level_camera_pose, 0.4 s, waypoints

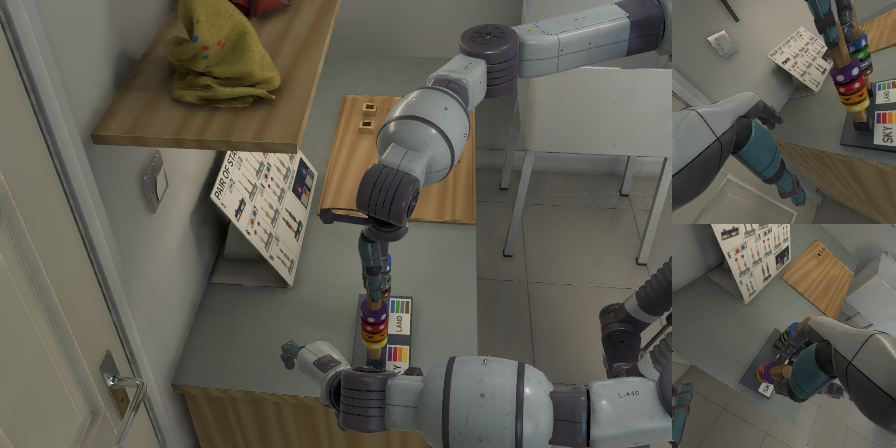R 33 983 913, -2 94 -34, 5 34 94, 23, tips 22 37 153, 34 80 155, 9 79 155. L -71 1080 757, -15 97 20, 57 25 -78, 119, tips 22 14 152, 30 -130 154, 6 -130 154. Base. Camera 1225, -3 67 74, 100 4 0
R508746478498594466505534594023t500500500i500500500m500500500 L482770439485597520557525422119t500500500i500500500m500500500 B500500500

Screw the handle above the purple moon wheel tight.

R508746478498594466505534594026t500497500i500501500m500502500
